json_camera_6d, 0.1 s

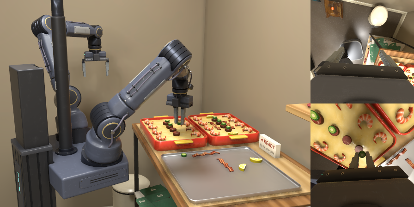R 109 80 1618, 0 97 25, 86 13 -50, 20. L -319 -159 1932, 0 97 26, 95 -8 30, 110. Base. Camera 601, 0 -97 -25
{"right": {"position": [0.109, 0.080, 1.618], "rotation": [0.512, -0.216, 0.831, 0.859, 0.129, -0.496], "gripper": 0.020}, "left": {"position": [-0.319, -0.159, 1.932], "rotation": [-0.315, -0.244, 0.917, 0.949, -0.078, 0.305], "gripper": 0.110}, "base": [0.000, 0.000, 0.000]}

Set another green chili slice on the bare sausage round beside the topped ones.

{"right": {"position": [0.092, 0.076, 1.658], "rotation": [0.512, -0.220, 0.830, 0.859, 0.131, -0.495], "gripper": 0.018}, "left": {"position": [-0.319, -0.159, 1.932], "rotation": [-0.315, -0.244, 0.917, 0.949, -0.078, 0.305], "gripper": 0.110}, "base": [0.000, 0.000, 0.000]}
